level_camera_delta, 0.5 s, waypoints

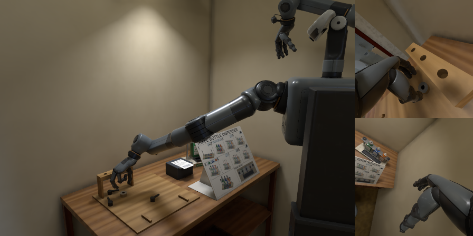R 540 -38 1250, 36 92 -18, -11 23 97, 96, tips 17 -13 122, 29 106 123, 6 107 125, -18 107 121. L -269 576 1089, 1 100 -1, 82 0 57, 49, tips 17 -14 124, 27 -80 124, 6 -79 124, -13 -40 67. Base. Camera 653, 0 23 97, 100 1 0

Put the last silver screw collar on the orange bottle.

R499500500t500500500i500500500m500500500r500500500 L503551502501501501501t500500500i500500500m500500500r500500500 B500500500
